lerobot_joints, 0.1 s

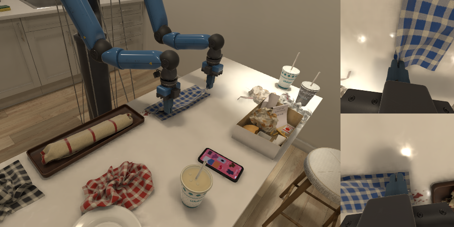R joints -18 23 82 -1 -100 18, 567 -67 977, 9 0 -100, -1 -100 0, 2. L joints 4 20 87 1 -101 -94, 571 245 977, 9 0 -100, -100 0 -9, 3. Torso joints 809. Base. Camera 1043 -650 1560, -49 61 -63, 73 67 9
{"right_j1.pos": -17.6, "right_j2.pos": 22.7, "right_j3.pos": 82.4, "right_j4.pos": -1.5, "right_j5.pos": -100.3, "right_j6.pos": 17.7, "right_grip.pos": 3, "left_j1.pos": 3.7, "left_j2.pos": 19.6, "left_j3.pos": 87.2, "left_j4.pos": 0.6, "left_j5.pos": -101.5, "left_j6.pos": -93.8, "left_grip.pos": 3, "t1.pos": 809.0, "forward.pos": 0.0, "left.pos": 0.0, "turn_left.pos": 0.0}

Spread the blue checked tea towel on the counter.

{"right_j1.pos": -17.5, "right_j2.pos": 22.7, "right_j3.pos": 81.1, "right_j4.pos": -1.2, "right_j5.pos": -99.7, "right_j6.pos": 17.7, "right_grip.pos": 4, "left_j1.pos": 3.6, "left_j2.pos": 20.3, "left_j3.pos": 84.9, "left_j4.pos": 0.6, "left_j5.pos": -101.3, "left_j6.pos": -93.7, "left_grip.pos": 4, "t1.pos": 809.0, "forward.pos": 0.0, "left.pos": 0.2, "turn_left.pos": 0.0}
